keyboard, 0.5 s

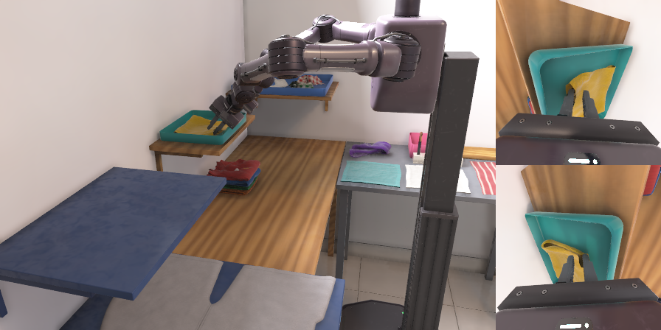R -95 462 1583, -69 73 0, 71 67 -22, 16. L -139 463 1448, -56 73 39, -71 -67 22, 16. Base. Camera 1624, -1 39 92, 100 3 0

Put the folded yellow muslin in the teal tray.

R> d4 r2 s2 l1 L> d4 r2 s1
